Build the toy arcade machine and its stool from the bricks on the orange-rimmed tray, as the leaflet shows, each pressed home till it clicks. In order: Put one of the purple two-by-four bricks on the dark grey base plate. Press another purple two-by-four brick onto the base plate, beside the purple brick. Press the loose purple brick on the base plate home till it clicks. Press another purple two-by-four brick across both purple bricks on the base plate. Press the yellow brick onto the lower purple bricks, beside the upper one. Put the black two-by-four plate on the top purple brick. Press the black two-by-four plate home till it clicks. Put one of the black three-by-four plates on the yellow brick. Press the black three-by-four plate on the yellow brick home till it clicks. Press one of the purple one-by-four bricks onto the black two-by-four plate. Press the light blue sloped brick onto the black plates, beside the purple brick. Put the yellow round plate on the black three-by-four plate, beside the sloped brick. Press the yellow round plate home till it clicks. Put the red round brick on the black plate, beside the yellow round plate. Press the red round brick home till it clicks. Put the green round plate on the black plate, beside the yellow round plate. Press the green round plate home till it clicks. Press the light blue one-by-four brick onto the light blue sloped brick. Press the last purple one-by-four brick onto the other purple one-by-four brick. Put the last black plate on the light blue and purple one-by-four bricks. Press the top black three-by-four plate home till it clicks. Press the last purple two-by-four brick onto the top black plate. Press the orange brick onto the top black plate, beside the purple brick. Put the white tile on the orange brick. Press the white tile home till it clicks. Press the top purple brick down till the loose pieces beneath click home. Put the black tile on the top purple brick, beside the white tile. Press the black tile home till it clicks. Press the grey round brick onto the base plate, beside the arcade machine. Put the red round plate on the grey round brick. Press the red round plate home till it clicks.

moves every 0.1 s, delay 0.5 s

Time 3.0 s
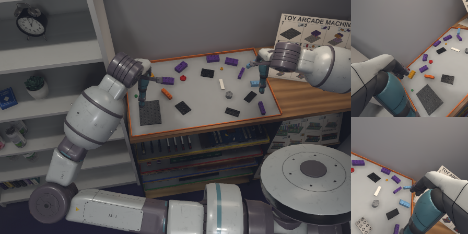C556 R584737460500600500507500600119t521486652i530630654m506630655e693706406 L471726436500600500492500400119t521514652i530370654m506370654e408730332

hold
B500500504
B500500514
B500500529
B500500544
B500500556
B500500566
B500500574
B500500579
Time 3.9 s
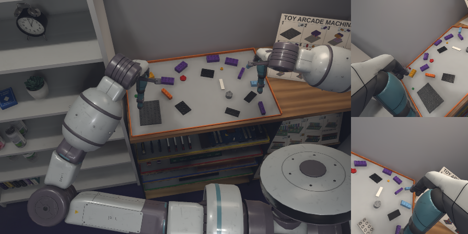C556 R578737460500600500503500600119t521486652i530630654m506630655e689706410 L466726432500600500496500400119t521514652i530370654m506370654e406730326

B500500580
B500500579
B500500574
B500500566
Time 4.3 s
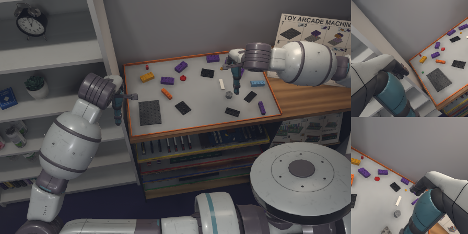C556 R547737457500600500486500599119t521486652i530630654m506630655e665706428 L442726410500600500513500401119t521514652i530370654m506370654e402730296

B500500556
B500500544
B500500530
B500500514
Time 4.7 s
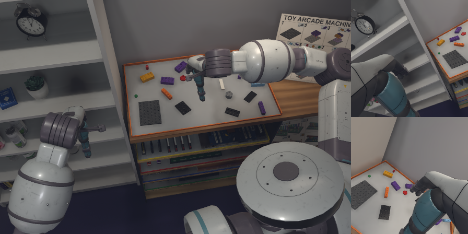C556 R511737446500600500464500593119t521486652i530630654m506630655e632706444 L418726377501600500535500406119t521514652i530370654m506370654e405731257

hold
hold
hold
hold
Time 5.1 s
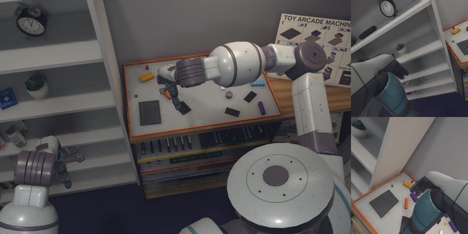C556 R490737436500600500453500588119t521486652i530630654m506630655e611706450 L408726356501600501546500411119t521514652i530370654m506370654e410731235

hold
hold
Ri498500500m500485500
Ri495500500m500452488
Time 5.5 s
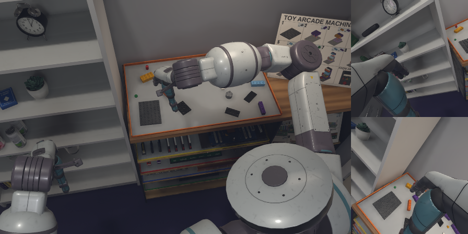C556 R490737436500600500452500588119t521486652i530630654m506630655e611706450 L408726355500600500547500412119t521514652i530370654m506370654e410730234

Ri493500499m502431459
Ri494500499m503443442
Rm503472453
hold
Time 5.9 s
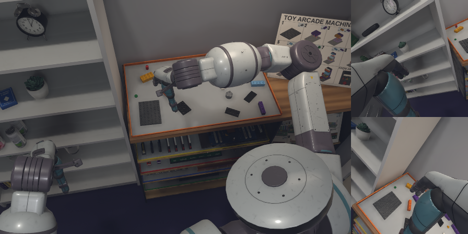C556 R490737436500600500452500588119t521486652i530630654m506627655e611706450 L407726355500600500547500412119t521514652i530370654m506370654e410730234

Rm500499493
hold
hold
hold
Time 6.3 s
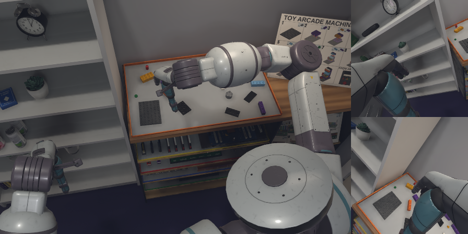C556 R490737436500600500452500588085t521486652i522629653m508555600e611706450 L407726355500600500547500412119t521514652i530370654m506370654e410730234

R506503507500498500500t500503501i499489502
R512506515501497499500t500507501i499486502
R521509525501494499500t500510501i500485501
R526511532501492499500t500511500i500488500
R532515539501491499500t500510500i500489500e545518501
R534516542501490498500t500510500i500494500e548518499
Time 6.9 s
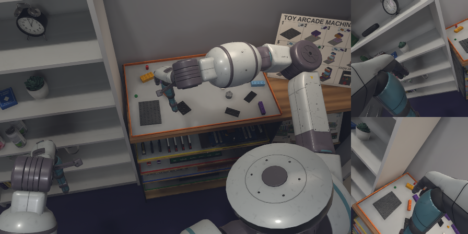C556 R490737436500600500452500588085t521486652i522629653m508554593e611706450 L407726355500600500547500412119t521514652i530370654m506370654e410730234

R536516543501490498500t500511500i500494500e549519497
R536516543502490499500t500511500i500496500e548521496
R536516543502490499500i501490500m500500499e546519493
R535517543502489499500t499500500i500499500e543520492
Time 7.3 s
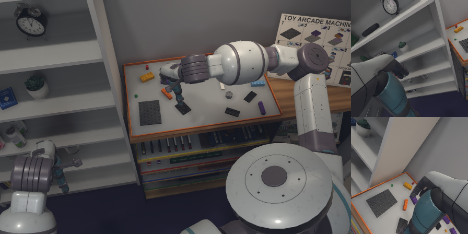C556 R498741446502600502444499583063t522498653i521610654m508554593e625713451 L407726355500600500547500412119t521514652i530370654m506370654e410730234

R535517543502489499500t500501500e538518491
R535517543502490499500t500502500e537518490
R535515543502490499500m500500501e534513489
R536516543502490499500
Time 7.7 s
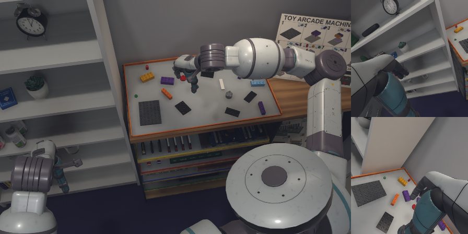C556 R513747463503600505433499574047t522511653i521603654m508554593e644720448 L407726355500600500547500412119t521514652i530370654m506370654e410730234

R536517543502490499500
R536516543502490499500
R535516543502489499500
R536517543502489500500e519509491
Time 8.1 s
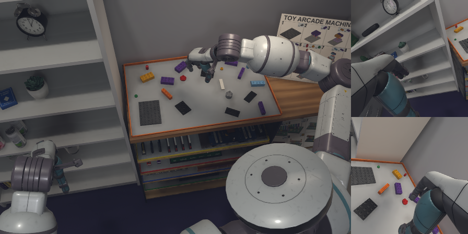C556 R527754481504600508423499563045t522513653i521602654m508554592e659727444 L407726355500600500547500412119t521514652i530370654m506370654e410730234

R535516543503490500500
R536516543503490499500
R534516540502490499500
R532515538502491500500
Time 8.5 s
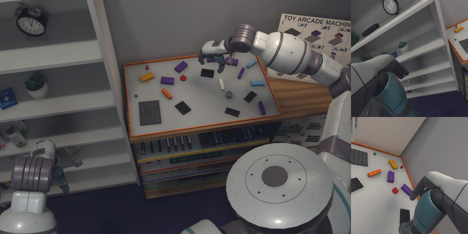C556 R542760498505599511414499551044t522514653i521602654m508554593e668733440 L407726355500600500547500412119t521514652i530370654m506370654e410730234

R526512532502493500500e502505499
R521510526502494499500e501502499
R515506519502495499500
R511505512501497500500
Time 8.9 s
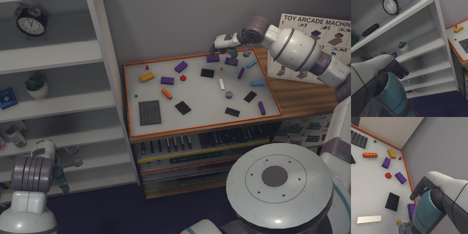C556 R556767515504599515407498538044t522514653i521602654m508554593e672736438 L408726355500600500547500412119t521514652i530370654m506370654e410730234

R505503506
R502501502
hold
hold
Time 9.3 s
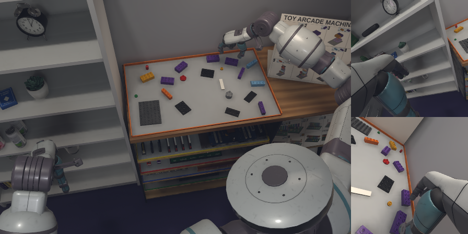C556 R567771527502598517404497528044t522514653i521602654m508554593e673738438 L408726355500600500547500412119t521514652i530370654m506370654e410730234

R500507499
R500515499
R500522499500500499500
R500523499
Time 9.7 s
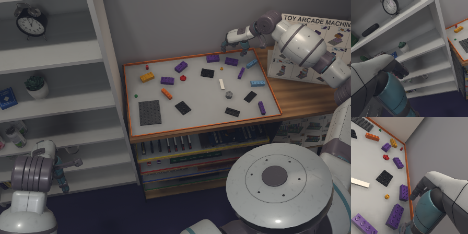C556 R569772529502598518404497526044t522514653i521602654m508554593e673739438 L407726355500600500547500412119t521514652i530370654m506370654e410730234

R500522499
R501521499
R500517500
R500514500e503501498
R500510500
